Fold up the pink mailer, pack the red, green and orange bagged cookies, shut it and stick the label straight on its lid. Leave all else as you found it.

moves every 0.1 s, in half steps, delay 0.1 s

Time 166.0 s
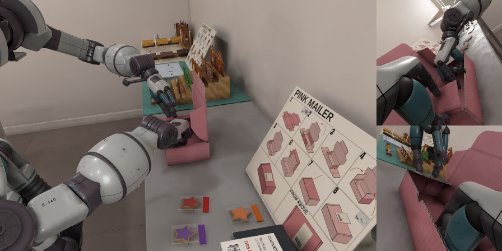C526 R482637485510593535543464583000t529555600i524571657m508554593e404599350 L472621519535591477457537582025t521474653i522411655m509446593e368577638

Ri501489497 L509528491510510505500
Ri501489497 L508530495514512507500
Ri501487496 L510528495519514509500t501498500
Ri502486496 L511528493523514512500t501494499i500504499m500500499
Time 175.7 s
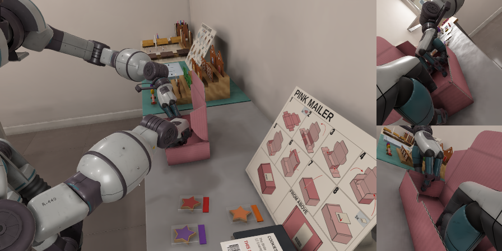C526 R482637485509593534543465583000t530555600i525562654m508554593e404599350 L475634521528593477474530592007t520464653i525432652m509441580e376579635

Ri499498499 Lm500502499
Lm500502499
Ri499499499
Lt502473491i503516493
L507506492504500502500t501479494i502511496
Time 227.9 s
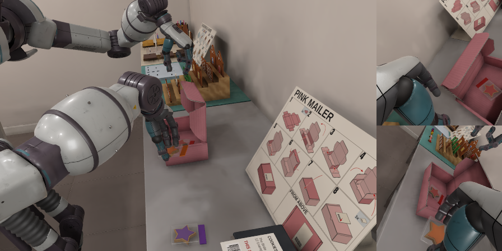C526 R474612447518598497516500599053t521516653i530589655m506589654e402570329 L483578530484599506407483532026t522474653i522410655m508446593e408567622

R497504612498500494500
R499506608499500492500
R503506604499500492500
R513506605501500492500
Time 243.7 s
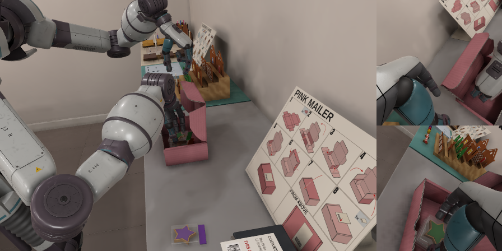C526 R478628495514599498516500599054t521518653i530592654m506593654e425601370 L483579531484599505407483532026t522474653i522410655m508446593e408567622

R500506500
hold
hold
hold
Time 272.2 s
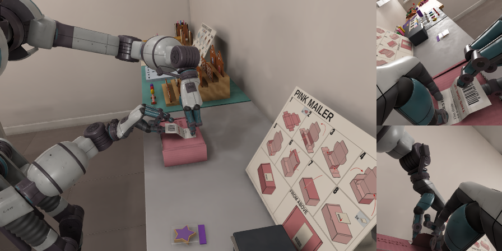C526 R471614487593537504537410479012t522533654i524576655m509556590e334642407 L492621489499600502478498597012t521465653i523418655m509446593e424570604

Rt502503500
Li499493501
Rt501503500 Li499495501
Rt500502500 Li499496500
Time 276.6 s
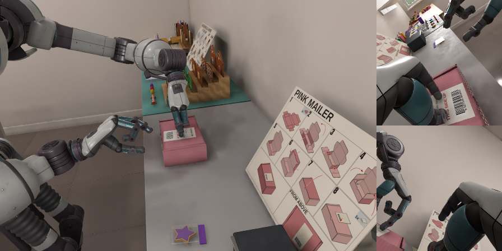C526 R456607449589544513544410506031t521523653i522593655m509555593e324610350 L481622488501600496477504597010t521463652i523418656m509446593e417573610

L426496493i500500499
L438520496i500501500
L476532498i500501500e490510505
L500526498506500502500i500501500
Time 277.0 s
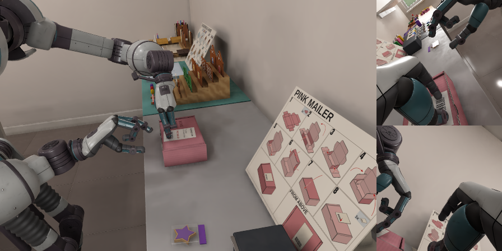C526 R455606449589544513543410506031t521523653i522593655m509555593e324610350 L470622487502600496477505597012t520465654i523418655m509446593e412575614

L504526498512500505500t502500500
L504524496512500505500
L502522498512500505500t502500500
L500506502
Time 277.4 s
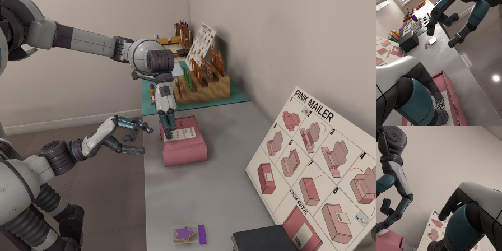C526 R456607449589544513544410506031t521523653i522593655m509555593e324610350 L471622486500600503477497597010t521465654i523422654m509446593e417572611

L501490508506500502500i499496501
L509488523506500502500
L516494535i500499500
L512514527
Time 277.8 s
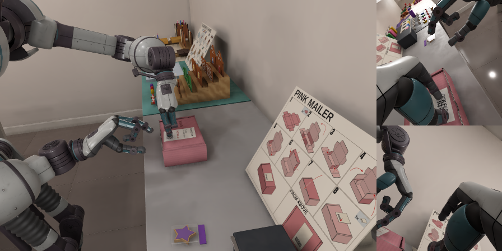C526 R456606449589544513544410506031t521523653i522593655m509555593e324610350 L472620490498600507477493597012t522465653i523419655m509446593e418571611

L503528510502500500500i500501500
L500524500
L500520502
L500506504i500498501
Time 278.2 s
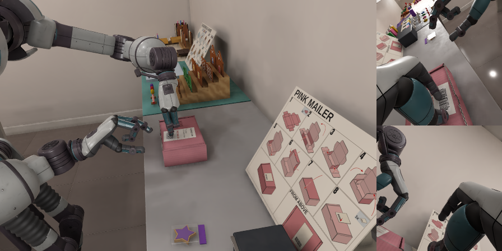C526 R456606449589544513543410506031t521523653i522593655m509555593e324610350 L473622491499600506477494597010t522465653i523421654m509446593e416571613

L504492504
L528490504i500498501
L548494503i500499500
L536514502i500500499e513496487
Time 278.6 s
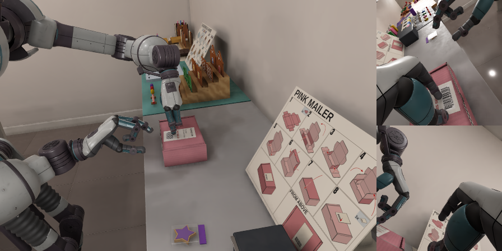C526 R456606449589544513544410506031t521523653i522593655m509555593e324610350 L476620492498600507477493597012t522465653i523419655m509446593e417570612

L514528501
L500524500
L500518504i499498501
L500504506
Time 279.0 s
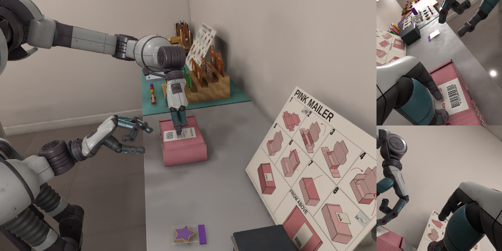C526 R455606449589544513543410506031t521523653i522593655m509555593e324610350 L480622492499600506477494597010t522465653i523421653m509446593e419570610

L506490504i499497502
L532488504
L556494504
L542514503i500501500
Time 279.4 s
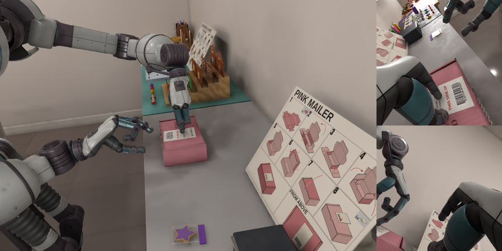C526 R456606449589544513544410506031t521523653i522593655m509555593e324610350 L486620493498600507477492597012t522465653i523418656m509446593e421569608

L516528501i500501499
L500524502
hold
hold
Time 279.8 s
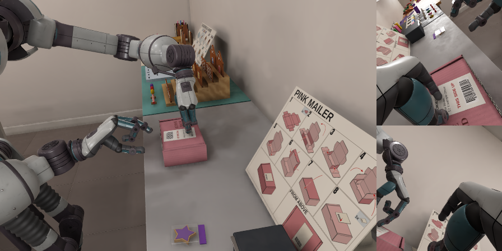C526 R455606449589544513543410506031t521523653i522593655m509555593e324610350 L488621492499600506477494597011t522465653i523420654m509446593e422570607

hold
Li500498501
hold
L500518506t499503500i499494502
L500506504t499506500i498490502
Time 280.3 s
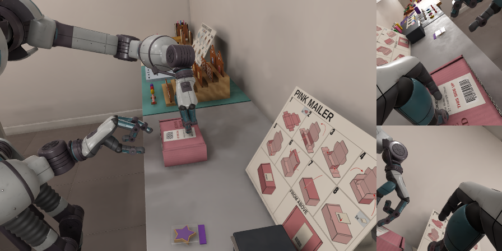C526 R456607449589544513544410506031t521523653i522593655m509555593e324610350 L488621493499600506477494597011t522465653i523420654m509446593e421570607

L500490504t500509500i498485501e506484502
L500468502t500511500i497480500
L498450504502498500500t500511500i498483499
L486452529500490500500t500511500i500491499
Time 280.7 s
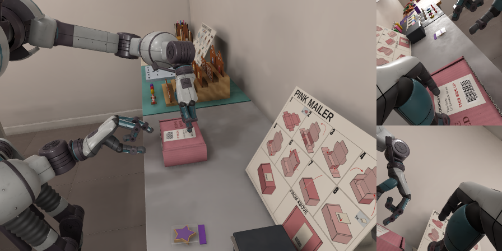C526 R456607449589544513544410506031t521523653i522593655m509555593e324610350 L488617493498600507477493597030t521475654i521403655m509446593e422567608

L476462559496482498500t500511500i500495500
L473466576494478498500t500512500i501495500
L473466576496478500500t500509500i500494500e437476568
L475468575496478500500e438472564
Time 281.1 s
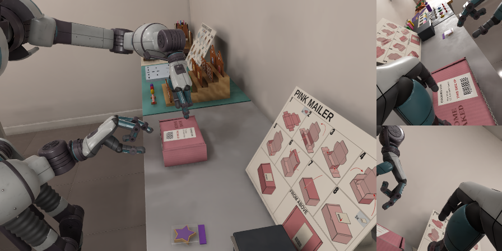C526 R456606449589544513543410506031t521523653i522593655m509555593e324610349 L483607508499600504462496592050t521490654i521393655m509446593e411562622

L475468573496476500500i500498500
L473468572496476500500
L475468569496478498500
L485482543
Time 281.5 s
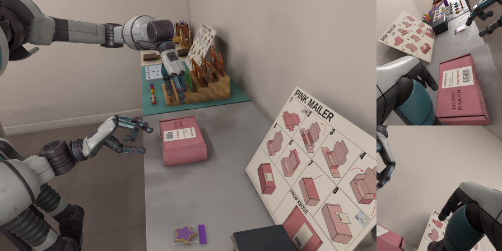C526 R456606449589544513543410506031t521523653i522593655m509555593e324610349 L478600521500600501448499586053t521492654i521391655m509446593e400558631

L495496514
L502502498500500502500
hold
hold
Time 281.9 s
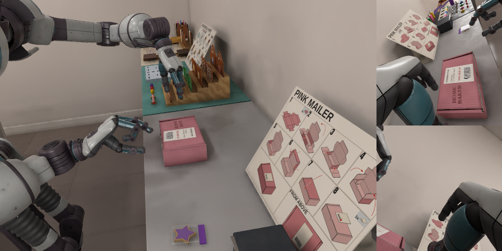C526 R456607449589544513544410506031t521523653i522593655m509555593e324610350 L477599524500600500445500584053t521492654i521391655m509446593e394556635

hold
hold
hold
hold
hold
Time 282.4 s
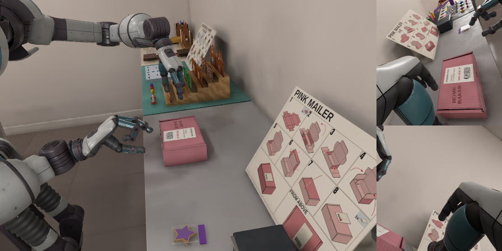C526 R456607449589544513544410506031t521523653i522593655m509555593e324610350 L477599525500600500445499584053t521492654i521391655m509446593e395556635

hold
hold
hold
hold
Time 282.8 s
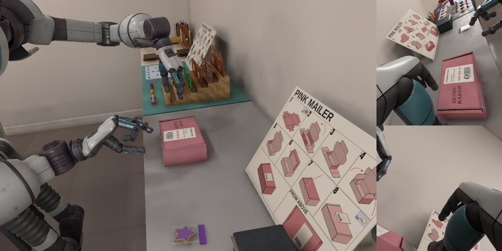C526 R456607449589544513544410506031t521523653i522593655m509555593e324610350 L477599525500600500445499584053t521492654i521391655m509446593e395556635

hold
hold
hold
hold
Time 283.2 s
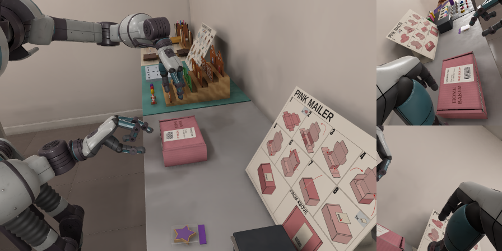C526 R456607449589544513544410506031t521523653i522593655m509555593e324610350 L477599524500600500445499584053t521492654i521391655m509446593e395556635

done
